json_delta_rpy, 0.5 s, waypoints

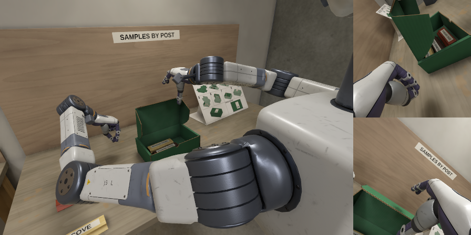R 552 160 307, 54 17 -82, 79 24 57, 96, tips 15 -9 124, 23 103 125, 6 102 125, -10 40 66, -21 39 59. L 617 421 103, 5 -7 -100, -46 88 -8, 0, tips 15 -42 124, 24 -50 125, 6 -49 125, -9 -40 62, -20 -39 56. Base. Camera -99 332 508, 87 -25 -43, -29 -96 -5

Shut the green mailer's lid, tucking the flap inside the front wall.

{"right": {"position": {"x": 35.8, "y": 30.0, "z": -12.1}, "rotation": {"roll": -8.2, "pitch": 23.3, "yaw": -4.0}, "thumb": {"thumb_x": -0.2, "thumb_y": 0.6, "thumb_z": 0.4}, "index": {"index_x": 0.1, "index_y": 0.0, "index_z": 0.2}, "middle": {"middle_x": 0.1, "middle_y": 0.0, "middle_z": 0.0}, "little": {"little_x": -0.6, "little_y": 0.0, "little_z": 0.1}}, "left": {"position": {"x": 0.1, "y": 0.0, "z": -0.1}, "grip": 0.01, "thumb": {"thumb_x": -0.1, "thumb_y": -2.0, "thumb_z": -0.3}, "index": {"index_x": -0.3, "index_y": 1.7, "index_z": -0.3}, "middle": {"middle_x": 0.1, "middle_y": 0.5, "middle_z": -0.9}, "ring": {"ring_x": -0.6, "ring_y": -1.5, "ring_z": -2.1}, "little": {"little_x": -0.3, "little_y": -1.0, "little_z": -0.8}}, "base": {"forward": 0.1, "left": -0.1, "turn_left": 0.0}}
